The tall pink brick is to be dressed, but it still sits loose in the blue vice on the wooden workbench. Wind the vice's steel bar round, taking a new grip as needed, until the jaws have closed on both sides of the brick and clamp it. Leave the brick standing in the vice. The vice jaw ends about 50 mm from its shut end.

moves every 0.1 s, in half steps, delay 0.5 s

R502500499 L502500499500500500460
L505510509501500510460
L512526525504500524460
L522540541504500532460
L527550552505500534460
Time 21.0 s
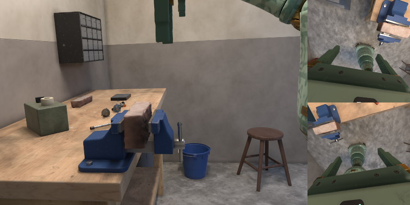C511 R520467471499600499512501599110e571435517 L502493371501600500513500599110e551455321

R501498502 L527554558505500534464
L526556561505500534500
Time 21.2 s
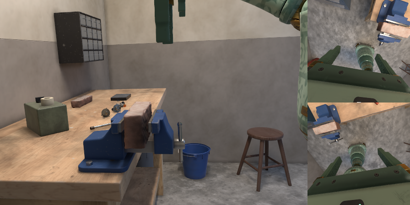C511 R520467471499600499512501599110e571435517 L502494372500600500513500599090e551455321

L526556561505500534500
L524556562505500534500
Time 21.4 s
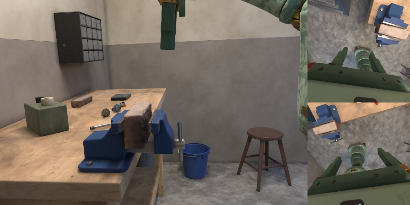C511 R520467471499600499512501599110e571435517 L503497375489599501513500599052e552458319

L520556563505500534500
L518556563505500534500
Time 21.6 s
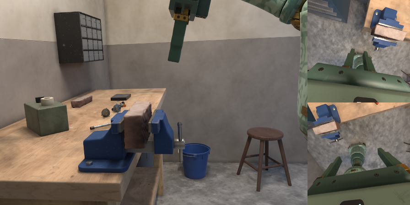C511 R520467471499600499512501599110e571435517 L506503381476597503512500599012e552462317

L516556564505500536500e477560552
L515556565505500536500e479568559
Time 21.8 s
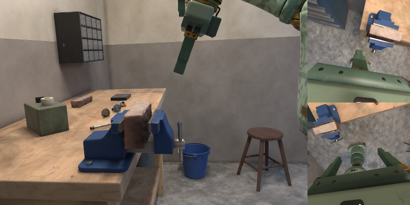C511 R520467471499600499512501599110e571435517 L509510388463593504512501599000e551466317

L508556565505500536500
L501558563503500537500
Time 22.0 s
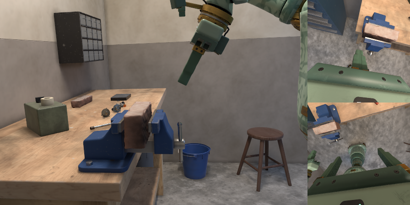C511 R520467471499600499512501599110e571435517 L512516395451587505512501599000e550470320

L493556555503500537500
L481552546503500535500
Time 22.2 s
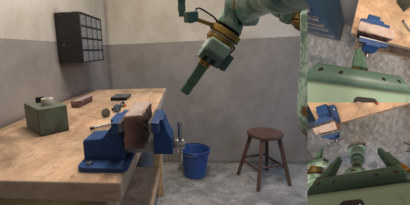C511 R520467471499600499512501599110e571435517 L513522402440580507512501599000e547475325

L475544533504502530500
L472532517502502525500e502518525
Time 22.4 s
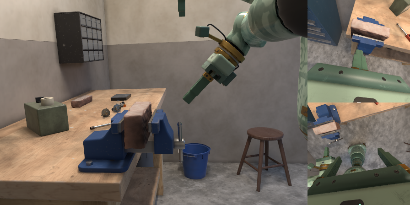C511 R520467471499600499512501599110e571435517 L515528409430571508512500599000e544482332

L478518505501500516500
L490506501
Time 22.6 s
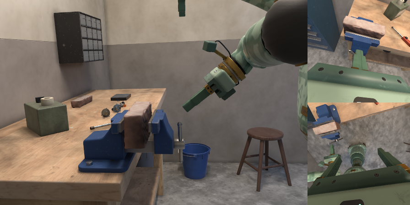C511 R520467471499600499512501599110e571435517 L515535416421561509512500599000e543490339

hold
hold
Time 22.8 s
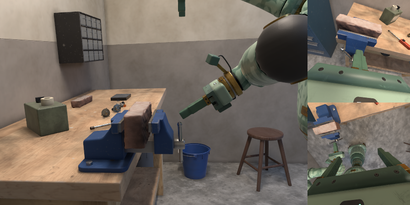C511 R520467471499600499512501599110e571435517 L512540421415551510511500599000e544497345

hold
L498500494
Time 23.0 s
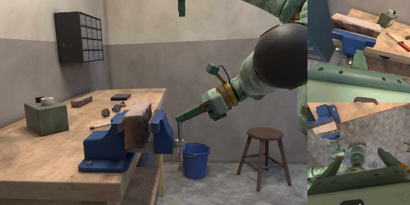C511 R520467471499600499512501599110e571435517 L510543423411544511512500599000e544500348

L498502480
L500504460
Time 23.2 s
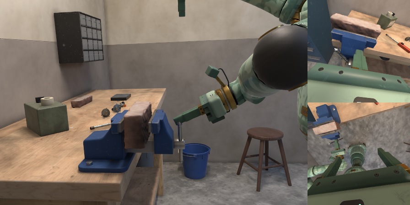C511 R520467471499600499512501599110e571435517 L509544423410542511512500599000e544500349

L496510442e507484449
L493518433e509480444
L491538434e513492450
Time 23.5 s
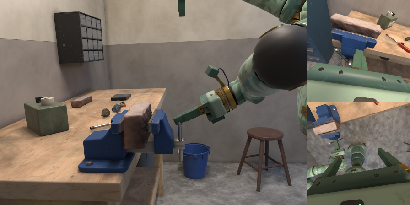C511 R520467471499600499512501599110e571435517 L509544423410542511512500599000e544500349

L491562432e516506459
L493582454e522534482
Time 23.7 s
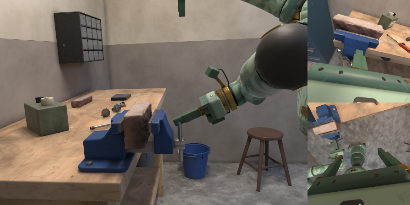C511 R520467471499600499512501599110e571435517 L509544420410542511512500599000e544500347

L499594484e523558507
L505594522e515564539
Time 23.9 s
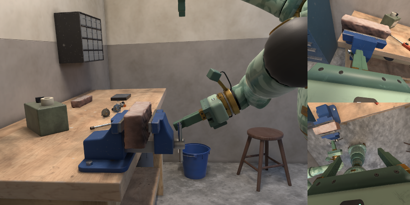C511 R520467471499600499512501599110e571435517 L508546414410542512513499599000e545498342

L510584551e508558565
L512554576e504546578
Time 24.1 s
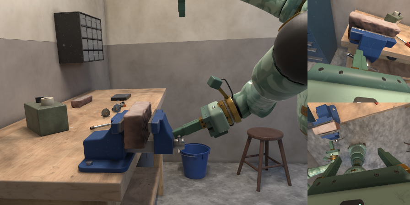C511 R520467472499600499512501599110e571435517 L507550407410542512513499599000e546497336

L514522590e504534583
R502500499 L516488594e501520575
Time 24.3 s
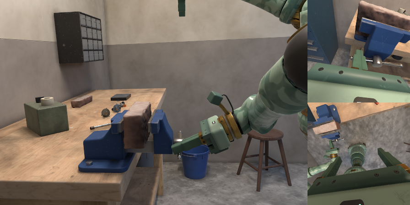C511 R520467470499600499512501599110e571435517 L506559403410541511512499599000e549500334

L515460592e495506563
R501500504 L514430575e490490541
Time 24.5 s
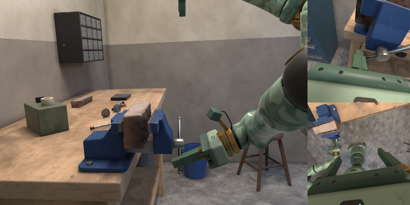C511 R520467471499600499512501599110e571435517 L506569407410541511512500599000e550507338

L507410548e487478517
L501402510e483470487
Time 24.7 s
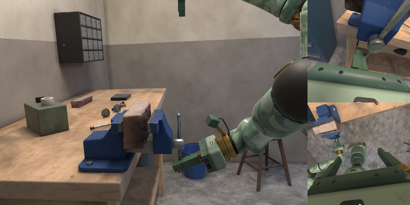C511 R520467471499600499512501599110e571435517 L507573415410542510511500599000e551512346

L495406477e483464461
L489420447e486460437
